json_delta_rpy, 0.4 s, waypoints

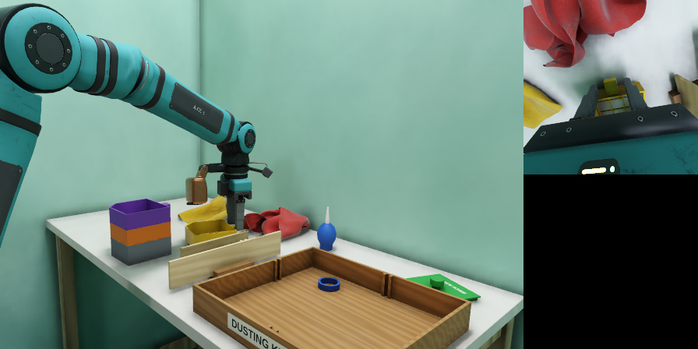R 794 -165 47, 0 0 -100, -72 -70 0, 46. Camera -211 -584 367, 93 32 -17, 33 -94 2

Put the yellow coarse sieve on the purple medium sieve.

{"arm": {"position": {"x": -0.6, "y": 0.1, "z": -11.0}}}
